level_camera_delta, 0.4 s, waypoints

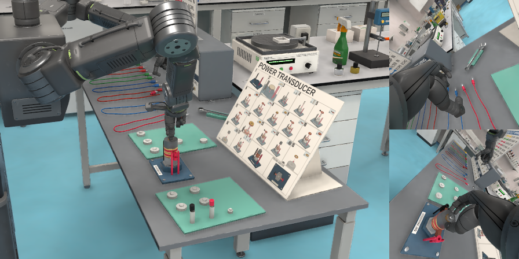R -59 630 1353, 0 100 2, -10 -2 99, 26, tips 13 20 105, 20 59 105, 5 59 105, -8 34 55, -18 33 50. L -95 571 1741, 0 100 -1, -75 -1 -66, 32, tips 12 -9 91, 13 -70 91, 6 -37 62, -8 -34 55, -18 -33 50. Base. Camera 753, 1 41 91, 100 -2 0

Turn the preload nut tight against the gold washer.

R500500500500500500491t500505500i500496500m500495500r500500500l500500500 L500500500500500500501t500500500i500500500m500500500r500500500l500500500 B500500500
